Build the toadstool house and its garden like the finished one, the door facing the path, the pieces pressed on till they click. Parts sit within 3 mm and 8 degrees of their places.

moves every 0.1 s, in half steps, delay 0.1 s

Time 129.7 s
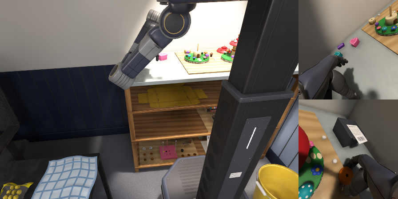C533 R678603511493600496582508556056t515511624i524582626m506581625r490540566l479539559e699523435 L507579489500600500510500401096t515512623i521394624m504394625r487393622l472396602e469575415

Rt500501500i500499500m500499500
Rt500505499i499498499m500498499r500500499
Rt500510499i499496499m500496499r500500497l500500497
hold
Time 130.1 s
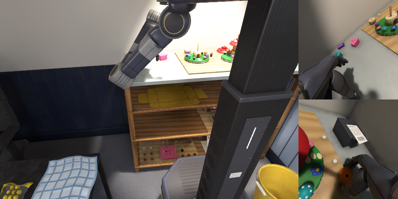C533 R678603512493600496582508556053t515511624i524579626m506580626r490540566l479539559e699523435 L507579489500600500510500401096t515512623i521394624m504394625r487393622l472396602e469575415

R501496497t500511499m500496499r500500497
R501492497i500496500r499500497l501501498
R499482498m500495499l501501498
R496470498r500500497l501501498e500476500
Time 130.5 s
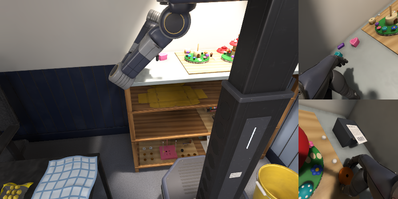C533 R679602511493600495583508556052t515512624i524579625m506579625r490540562l479539556e699523434 L507579489500600500510500401096t515512623i521394624m504394625r487393622l472396602e469575415

R487448494500498500500r500501497l500500498e498464501
R476428492500494500500e500458493
R457422490500490500500r500501497l500500498e496458501
R440422484500486500500e493458507
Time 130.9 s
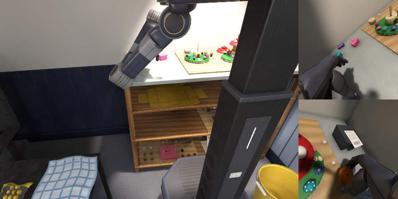C533 R676591511493600496581508558052t515513624i524579625m506579625r490541559l479540554e699516433 L507579489500600500510500401096t515512623i521394624m504394625r487393622l472396602e468575415

R425432484500482500500e491462515
R416442485500480500500t501509500r499501499l500501499e491466523
R410450487500478500500e485474536
R407454489500476500500e484484544
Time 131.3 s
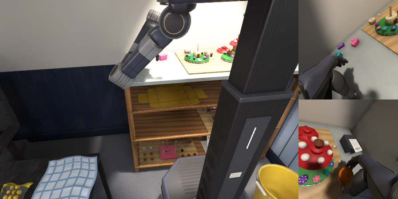C533 R660576508494600495573508568052t515513624i524579625m506579625r490542557l479540552e697507436 L507579489500600500510500401096t515512623i521394624m504394625r487393622l472396602e469575415

R405458493498476501500e484510556
R405462497498476501500e477520567
R403466506500474500500e470516575
R403470513500474500500e462514580
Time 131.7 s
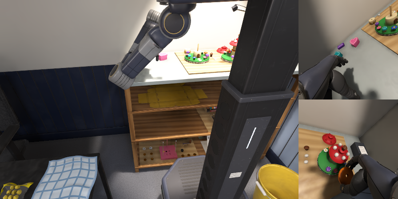C533 R639567507495600494560508580052t515512625i524579625m506579625r490542557l478541552e693507448 L507579489500600500510500401096t515512623i521394624m504394625r487393622l472396602e469575415

R404474522498474501500
R404480529501472502500
R407488537501472502500
R409494543500474500500e437496565
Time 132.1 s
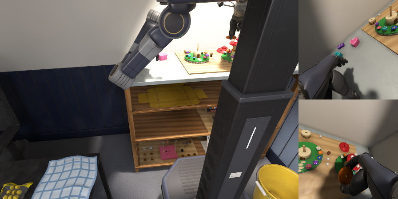C533 R617561512497600493541508591052t515512625i524579625m506579625r490542557l478541552e683509466 L507579489500600500510500401096t515512623i521394624m504394625r487393622l472396602e469575415

R413500550500474500500e437500558
R416508555501474502500e437508550
R421516559501476502500e437514546
R425524561501476502500t499510499r500501499l500501499e443520540
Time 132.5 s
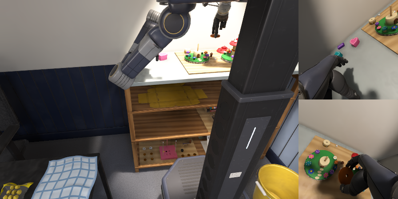C533 R597561523498600491522509597052t515512625i524579625m506579625r490542557l478541552e669509479 L507579489500600500510500401096t515512623i521394624m504394625r487393622l472396602e469575415

R435534557503478501500
R448538548503482501500
R469536530501490502500
R487528513501496502500
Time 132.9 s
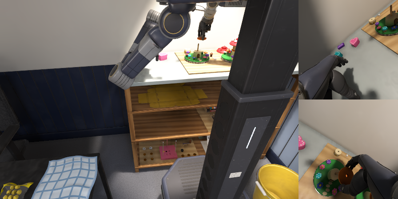C533 R582568536500600491506509599051t515513624i524579625m506579625r490543556l478542551e656514487 L507579489500600500510500401096t515512623i521394624m504394625r487393622l472396602e469575415

R497514502
hold
R503500498
hold
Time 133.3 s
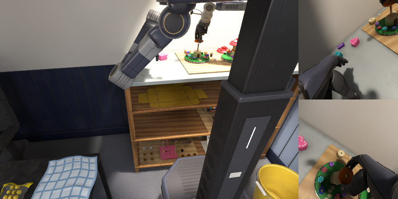C533 R580572538500600492504508600051t514513624i524579625m506579625r490543556l478542551e654517488 L507579489500600500510500401096t515512623i521394624m504394625r487393622l472396602e469575415

hold
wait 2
R503498498
Rt501510499
hold
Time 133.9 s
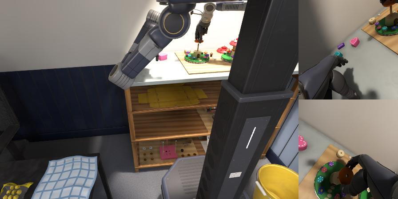C533 R581573538499600492504508600051t514513624i524579625m506579625r490543556l478542551e655517488 L507579489500600500510500401096t515512623i521394624m504394625r487393622l472396602e469575415

hold
R499504498497500499500
R499510498494500499500
R500512500494500499500
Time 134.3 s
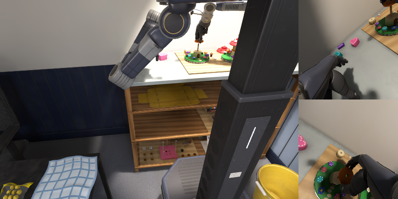C533 R581573538499600491504509600051t515513624i524579625m506579625r490543556l478542551e655517488 L507579489500600500510500401096t515512623i521394624m504394625r487393622l472396602e469575415

R500512500
R502512499e498504501
R502512499e500502500
R501508497e500502500
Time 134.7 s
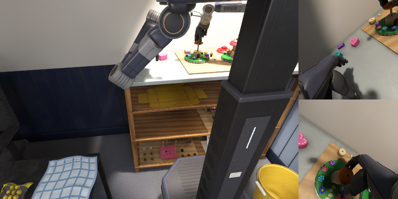C533 R580576538500599488504512599051t515513624i524579625m506579625r490543556l478542551e654518489 L507579489500600500510500401096t515512623i521394624m504394625r487393622l472396602e469574415

hold
hold
hold
R502510499
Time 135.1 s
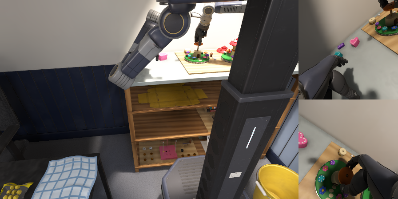C533 R580577538500599488504512599051t515513624i524579625m506579625r490543556l478542551e654519489 L507579489500600500510500401096t515512623i521394624m504394625r487393622l472396602e469575415

R502524499
R501538497
R501544497
R501536497
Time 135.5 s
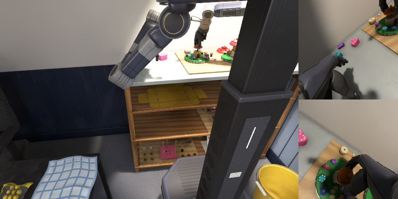C533 R580584538500599488504512599051t515513624i524579625m506579625r490543556l478542551e653522489 L507579489500600500510500401096t515512623i521394624m504394625r487393622l472396602e469575415

R502520499t501507500i499497500m500496500e498504501
R502508499t500502500i500499500m500499500e500496500
R501500497t500499500i500501500m500501500e500498500
Rt500498500i500502500m500502500e500500500
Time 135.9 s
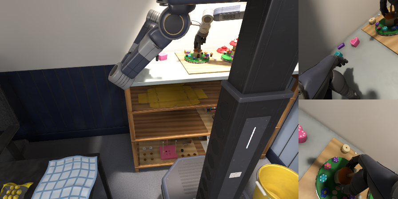C533 R580588538500599488504512599053t515512625i524579626m506579626r490543556l478542551e653524489 L507579489500600500510500401096t515512623i521394624m504394625r487393622l472396602e468575416

Rt500497500i500504500m500503500
Rt500497500m500503500
Rt500498500i500503500m500503500r500499502l500499501
Rr500498504l500499503
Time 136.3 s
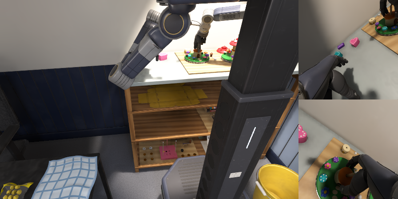C533 R580588538500599488504512599059t515509625i524583626m506583625r490543556l478542551e653524489 L507579489500600500510500401096t515512623i521394624m504394625r487393622l472396602e468575415

Rt500501500r500499503l500499504
Rr500499506l501498506
hold
Rr500500504l501500503
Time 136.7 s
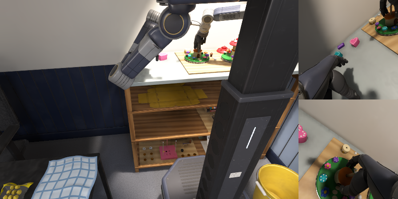C533 R580588538500599488504512599060t515509625i524584626m506584625r490541561l478540556e653524489 L507579489500600500510500401096t515512623i521394624m504394625r487393622l472396602e468575415

Rr500500502l500500502
Rr500500502
hold
R502496499t500503500i500498500m500498500r500499502l501499501
R501486497t500504500r500499501
R499478498500498500500t500502500
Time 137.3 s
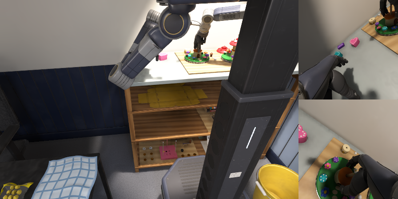C533 R580588538500599488504512599059t515510625i524584626m506584625r490541565l478539559e653524489 L507579489500600500510500401096t515512623i521394624m504394625r487393622l472396602e468575415

R487478509500494500500t500503500i500498500m500498500
R472484523503490501500t500499500i500499500m500499500
R455496541506480501500
R446506559507474500500t500499500i500501500
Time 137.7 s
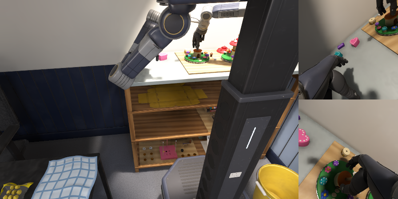C533 R577584541500599489499511599054t515513625i524581626m506581626r490540566l479539560e651522490 L507579489500600500510500401096t515512623i521394624m504394625r487393622l472396602e468575415

R456512574510470501500e453516512
R476518580509468503500e462520508
R503518584509470503500e478524503 Le500498500
R520518578509474503500
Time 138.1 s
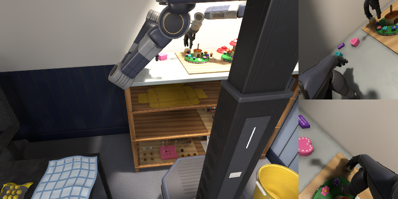C533 R568586557502600495477506597055t515512625i524582626m506581626r490540566l479539560e641526492 L506579489500600500510500401096t515512623i521394624m504394625r487393622l472396602e469574415

R521514558507480503500
R516510535504488502500
R510504515
R504500502503500501500
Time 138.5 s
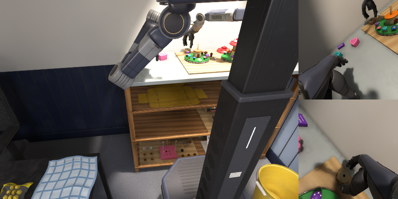C533 R571590571501600499462502593055t515512625i524582626m506581626r490540566l479539560e638531492 L507579489500600500510500401096t515512623i521394624m504394625r487393622l472396602e469575415

hold
hold
R502508496
R502516496
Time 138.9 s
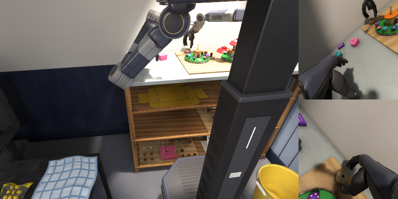C533 R571590571500600500462500593055t515512625i524582626m506581626r490540566l479539560e638531492 L507579489500600500510500401096t515512623i521394624m504394625r487393622l472396602e469575415

R501524497
R502528499501500502500
R501524497
R502516496
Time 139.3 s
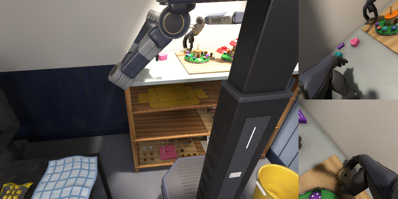C533 R571595571500600500462500593055t515512625i524582626m506581626r490540566l479539560e638534492 L507579489500600500510500401096t515512623i521394624m504394625r487393622l472396602e469575415

R501506497
hold
hold
Rt500504500i500496500m500496500
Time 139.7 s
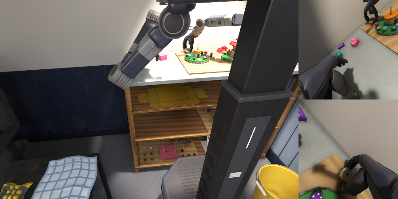C533 R571598571500600500462500593055t515512625i524582626m506581626r490540566l479539560e638535492 L507579489500600500510500401096t515512623i521394624m504394625r487393622l472396602e469575415

Rt500505500i500495500m500495500
Ri500495500m500495500
Rt500504500i500495500m500495500
Rt500504500i500495500m500495500
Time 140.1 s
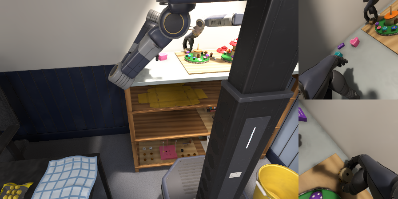C533 R571598571500600500462500593046t515516625i524577626m506577626r490540566l479539560e638535492 L507579489500600500510500401096t515512623i521394624m504394625r487393622l472396602e469575415

Rt500504500i500494500m500495500
Rt500499500i500494500m500499500
Rt500505499i500498499m500498499
Rt501514498i499495499m500494498r500501498l500501498
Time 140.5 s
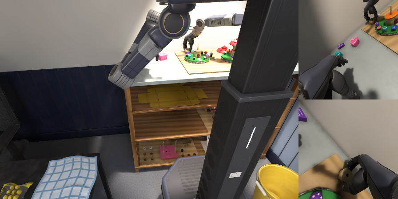C533 R571598571500600500462500593042t515516625i524572626m506573626r490540566l479539560e638535492 L507579489500600500510500401096t515512623i521394624m504394625r487393622l472396602e469575415

Rt502523495i499492498m500490497r500500497l501500497
Rt502523495i499490498m500490497
R501488497t501523495i499488498m500488497r500500497l501501497
R502474496t501522495r500500497l501500497e502482503
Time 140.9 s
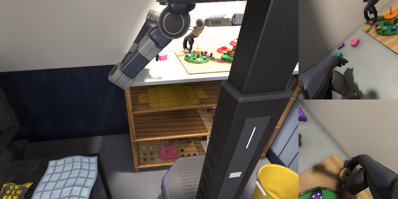C533 R571597571500600500462500593038t516520624i524573625m506573625r490540563l479539557e638535492 L507579489500600500510500401096t515512623i521394624m504394625r487393622l472396602e469575415

R505450492
R506432484m500488496r500500497l500500498
R511424466500498500500
R516422451500494500500r500501497l500501498e547462491
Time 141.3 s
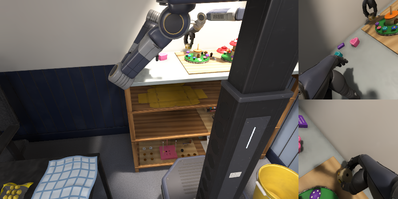C533 R572586568500600500462500593038t515519624i525572626m506572626r490540560l479540554e641530492 L507579489500600500510500401096t515512623i521394624m504394625r487393622l472396602e468575415

R520428439500494500500e552458488 Le501500502
R520434432500494500500e553462482
R523446425497492499500r500501499l500501499e553472479
R523454423497492499500e550474477
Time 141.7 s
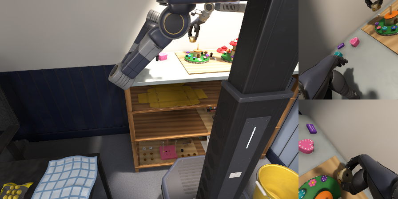C533 R576571555500600501458499591038t515519624i525572626m506572625r490541557l479540552e653521489 L507579489500600500510500401096t515512623i521394624m504394625r487393622l472396602e469575415

R522474424500494500500e548486475 Le499498503
R521492429500494500500t502523494r499501499l500501499e544496476
R515504450498494501500e530502483
R509510473
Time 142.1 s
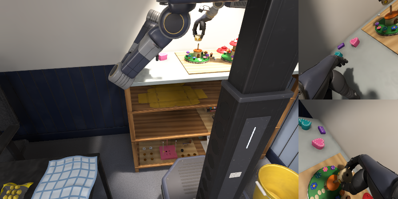C533 R581566539500600501453499588038t515519624i525572626m506572625r490542557l478542551e664517483 L507579489500600500510500401096t515512623i521394624m504394625r487393622l472396602e468574415

R502506489
hold
hold
R501498497
hold
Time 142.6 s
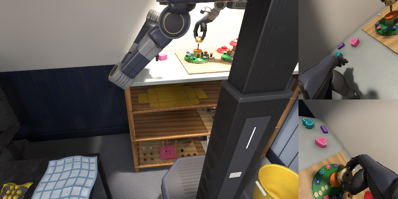C533 R581568537500600500453500588038t515519624i525572626m506572625r490542556l478542551e666518482 L507579489500600500510500401096t515512623i521394624m504394625r487393622l472396602e469575415

R501502497
R499508498499502498500
R499512498499504498500
R499512498
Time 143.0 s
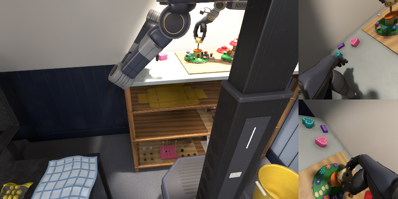C533 R581569537500600499454501589038t515519624i525572626m506572625r490542556l478542551e666518482 L507579489500600500510500401096t515512623i521394624m504394625r487393622l472396602e469575415

R499510498t503522495i498489497r500501499
R501510497
hold
hold
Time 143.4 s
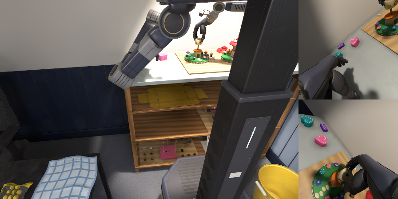C533 R581571538500600500454500589038t516519624i524572625m506572625r490543556l478542551e666520483 L507579489500600500510500401096t515512623i521394624m504394625r487393622l472396602e469575415

R501500497
hold
R502500496
R502508496
R501518497
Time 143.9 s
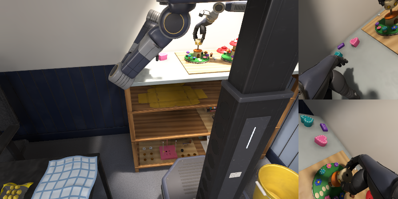C533 R581572538500600500454500589038t516519624i524572625m506572625r490543556l478542551e666520483 L507579489500600500510500401096t515512623i521394624m504394625r487393622l472396602e469575415

R501530497
R499536496e498514501
R501528497
R501518497t501517497i499492499m500491498
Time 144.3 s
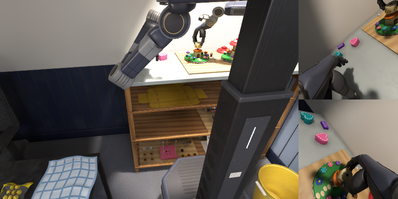C533 R581578538500600500454501589038t516519624i524572625m506572625r490543556l478542551e665523483 L507579489500600500510500401096t515512623i521394624m504394625r487393622l472396602e469575415

Rt500506499i500497499m500497499
Rt500499500i500501500m500501500
Rt500498500i500502500m500502500
Rt500497500i500503500m500503500
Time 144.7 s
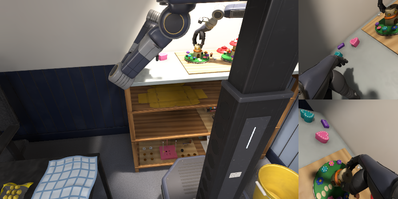C533 R581580538500600499454501589040t516518624i525573625m506573625r490543556l478542551e665524483 L507579489500600500510500401096t515512623i521394624m504394625r487393622l472396602e468575415

R501498497t500496500i500504500m500504500
Rt500495500i500506500m500506500r500498504l500498504
Rt499497500i499504500r500499503l500499503
Rm500502500r500498507l501498506
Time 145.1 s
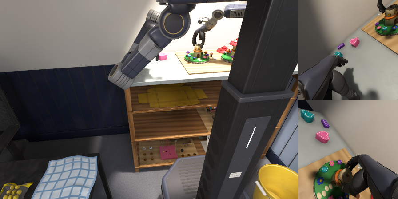C533 R581580538500600499454501589049t516514624i524578625m506578626r490542556l478542551e665524483 L507579489500600500510500401096t515512623i521394624m504394625r487393622l472396602e468575415

Rt499500500r500499504l500500503
Rl500500503
Rr500500502l500500502
Rr500500502
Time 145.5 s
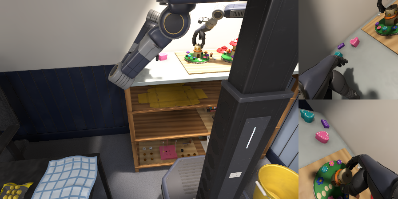C533 R581580538500600499454501589052t515513624i524580625m506580626r490540563l478540557e665524483 L507579489500600500510500401096t515512623i521394624m504394625r487393622l472396602e468575415

R501498497r500500502
Rr500500502l501500501
Rr500500502
hold
R502496499l500499501
R502486499
R503478498t500504500i500496500m500495500
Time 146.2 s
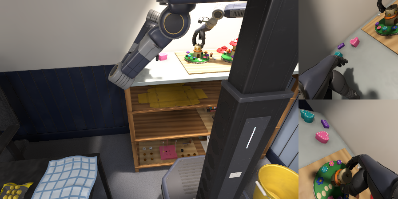C533 R581580538500600499454501589052t515513624i524580625m506580626r490540566l479539559e665524483 L507579489500600500510500401096t515512623i521394624m504394625r487393622l472396602e468575415

R510480501t500505500i500495500
R523486509500502500500t500505500i500495500m500495500
R545496525t500502500i500499500m500499500
R566506536500504500500t500508499i500496500m500495499r500500499l501500499e530504480
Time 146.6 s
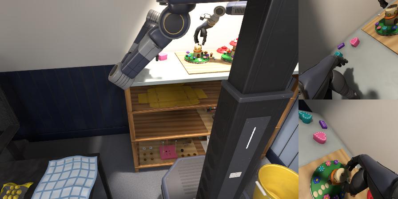C533 R584576540500600500455501589043t515517624i523575625m506575626r490540566l478539559e667523482 L507579489500600500510500401096t515512623i521394624m504394625r487393622l472396602e468575415

R579514544501504502500t500502500i500498500m500498500r500501500l501500500e532508476 Le501500502
R586516547503504501500t500510498i500494499m500495498r500500498l500500499e530516476
R588516547t500498500i500501500m500502500r500500501l500500501e523516480
R588518547500504500500e518516484
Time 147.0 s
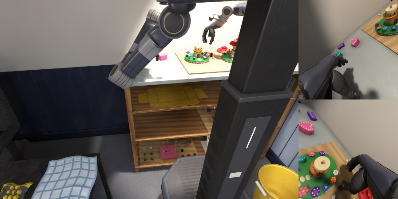C533 R602579550500600500457500590033t515524624i523571625m506571624r490540565l479539559e674525476 L507579489500600500510500401096t515512623i521394624m504394625r487393622l472396602e469575415

R587516548500504500500r500500501
R587514548500504500500
R587512548502504499500
R586512547502504499500e499514498
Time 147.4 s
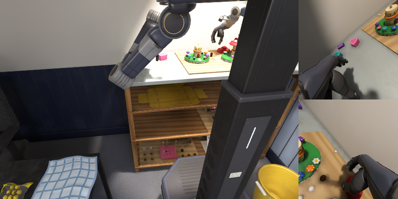C533 R622583561500600500460500592039t515520624i524574625m506574625r490540566l479539560e677529473 L507579489500600500510500401096t515512623i521394624m504394625r487393622l472396602e469575415

R582512545e494512502
R573514538501504502500e490516507
R550514525
R526510514
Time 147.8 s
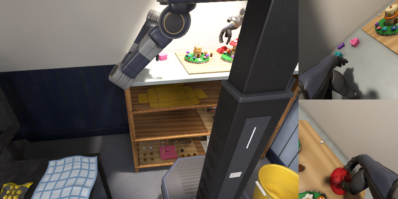C533 R639587571499600500463500593039t515520624i524574625m506574625r490540566l479539560e676532473 L507579489500600500510500401096t515512623i521394624m504394625r487393622l472396602e469575415

R510504505
hold
hold
hold
hold
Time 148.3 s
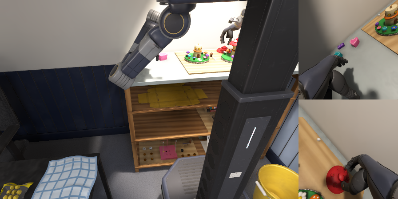C533 R641588572499600500463499593039t515520624i524574625m506574625r490540566l479539560e675534474 L507579489500600500510500401096t515512623i521394624m504394625r487393622l472396602e469575415

R499498498
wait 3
R499506498501500497500
R497516499
R497526499
R499528498
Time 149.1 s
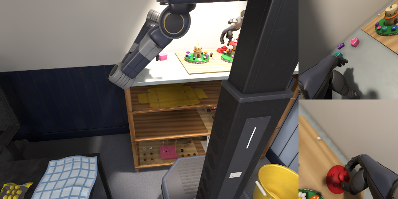C533 R641590572500600501463500593039t515520624i524574625m506574625r490540566l479539560e675534474 L507579489500600500510500401096t515512623i521394624m504394625r487393622l472396602e469575415

R499522498
R499516498
R499506498500500500500
hold
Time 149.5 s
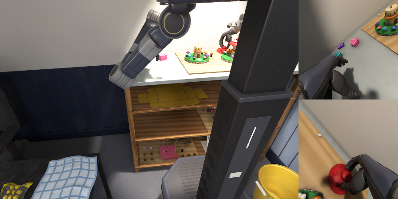C533 R641595573501600500463500593039t515520624i524574625m506574625r490540566l479539560e674538474 L507579489500600500510500401096t515512623i521394624m504394625r487393622l472396602e469575415

hold
Rt500504500i500496500m500496500
Rt500505500i500495500m500495500
Ri500495500
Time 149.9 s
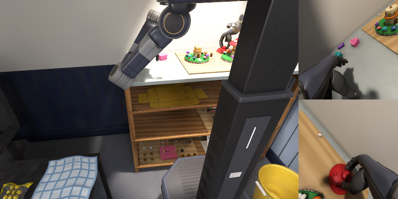C533 R641595573501600500463500593036t515521624i524572625m506572625r490540566l479539560e674538474 L507579489500600500510500401096t515512623i521394624m504394625r487393622l472396602e469575415

Rt500504500i500495500m500495500
Rt500503500i500495500m500495500
Rt500503500i500495500
Ri500498499m500499499
